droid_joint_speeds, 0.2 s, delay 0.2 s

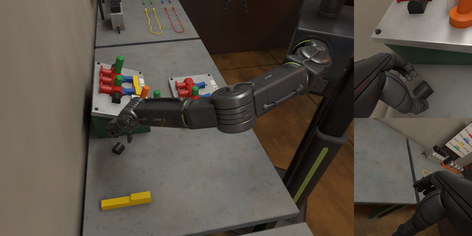R joints 149 92 -125 132 -100 81 -139, 411 -339 277, 0 0 -100, 100 0 0, 81, tips 13 -10 103, 18 89 104, 3 90 105, -11 90 102, -24 88 86. L joints 99 66 -123 75 106 -31 -7, 582 454 72, -1 -1 -100, -99 15 1, 45, tips 13 -11 105, 20 -68 106, 6 -68 105, -9 -33 56, -18 -33 50. Torso joints 740. Base. Camera 155 949 749, 29 -67 -68, -91 -40 0

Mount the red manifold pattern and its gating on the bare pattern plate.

[0.00, 0.00, 0.00, 0.00, 0.00, 0.00, 0.00, 0.00, 0.000, 0.000, 0.000, 0.000, 0.000, 0.000, 0.000, 0.000, 0.000, 0.000, 0.000, 0.000, 0.000, 0.000, 0.000, -0.02, 0.00, 0.02, -0.01, 0.00, 0.00, 0.00, 0.45, 0.000, 0.000, 0.000, 0.000, 0.000, 0.000, 0.000, 0.000, 0.000, 0.000, 0.000, 0.000, 0.000, 0.000, 0.000, 0.000, 0.000, 0.000, 0.00]
